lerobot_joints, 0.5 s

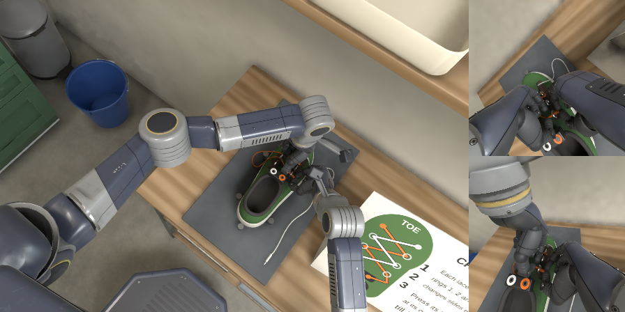R joints 37 55 -74 86 56 -60 60, 564 -39 100, -14 62 -77, 97 -7 -23, 0, tips 18 37 106, 19 53 108, 7 45 65, -10 42 58, -22 41 52. L joints -6 81 -73 35 70 -92 36, 568 -12 110, -60 4 -80, -80 2 60, 6, tips 17 -31 107, 18 -62 108, 6 -43 74, -10 -40 66, -22 -39 59. Torso joints 565. Base. Camera 197 -62 1011, 32 18 -93, 62 -78 6
{"right_j1.pos": 37.0, "right_j2.pos": 55.2, "right_j3.pos": -73.6, "right_j4.pos": 86.0, "right_j5.pos": 56.1, "right_j6.pos": -59.9, "right_j7.pos": 60.1, "right_grip.pos": 0, "right_thumb_x.pos": 17.6, "right_thumb_y.pos": 37.4, "right_thumb_z.pos": 106.3, "right_index_x.pos": 19.4, "right_index_y.pos": 52.5, "right_index_z.pos": 108.1, "right_middle_x.pos": 6.8, "right_middle_y.pos": 44.7, "right_middle_z.pos": 64.8, "right_ring_x.pos": -9.9, "right_ring_y.pos": 42.3, "right_ring_z.pos": 57.5, "right_little_x.pos": -22.0, "right_little_y.pos": 41.5, "right_little_z.pos": 52.4, "left_j1.pos": -5.5, "left_j2.pos": 80.6, "left_j3.pos": -73.2, "left_j4.pos": 34.9, "left_j5.pos": 69.9, "left_j6.pos": -92.0, "left_j7.pos": 36.2, "left_grip.pos": 7, "left_thumb_x.pos": 17.5, "left_thumb_y.pos": -31.5, "left_thumb_z.pos": 106.6, "left_index_x.pos": 17.7, "left_index_y.pos": -62.3, "left_index_z.pos": 108.3, "left_middle_x.pos": 6.2, "left_middle_y.pos": -43.2, "left_middle_z.pos": 74.4, "left_ring_x.pos": -10.0, "left_ring_y.pos": -40.5, "left_ring_z.pos": 66.0, "left_little_x.pos": -21.6, "left_little_y.pos": -39.0, "left_little_z.pos": 59.2, "t1.pos": 565.4, "forward.pos": 0.0, "left.pos": 0.0, "turn_left.pos": 0.0}

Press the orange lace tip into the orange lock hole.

{"right_j1.pos": 40.4, "right_j2.pos": 53.6, "right_j3.pos": -73.7, "right_j4.pos": 88.5, "right_j5.pos": 54.9, "right_j6.pos": -61.1, "right_j7.pos": 61.7, "right_grip.pos": 1, "right_thumb_x.pos": 17.9, "right_thumb_y.pos": 41.2, "right_thumb_z.pos": 104.1, "right_index_x.pos": 20.4, "right_index_y.pos": 47.5, "right_index_z.pos": 105.1, "right_middle_x.pos": 6.8, "right_middle_y.pos": 44.5, "right_middle_z.pos": 63.2, "right_ring_x.pos": -9.9, "right_ring_y.pos": 42.4, "right_ring_z.pos": 56.4, "right_little_x.pos": -21.0, "right_little_y.pos": 41.5, "right_little_z.pos": 51.4, "left_j1.pos": -7.3, "left_j2.pos": 83.0, "left_j3.pos": -72.3, "left_j4.pos": 30.6, "left_j5.pos": 70.1, "left_j6.pos": -93.0, "left_j7.pos": 33.8, "left_grip.pos": 5, "left_thumb_x.pos": 17.5, "left_thumb_y.pos": -32.0, "left_thumb_z.pos": 105.8, "left_index_x.pos": 17.8, "left_index_y.pos": -61.0, "left_index_z.pos": 108.2, "left_middle_x.pos": 6.2, "left_middle_y.pos": -43.1, "left_middle_z.pos": 74.4, "left_ring_x.pos": -10.0, "left_ring_y.pos": -40.5, "left_ring_z.pos": 66.2, "left_little_x.pos": -21.0, "left_little_y.pos": -39.3, "left_little_z.pos": 58.4, "t1.pos": 565.4, "forward.pos": 0.0, "left.pos": -0.1, "turn_left.pos": 0.0}
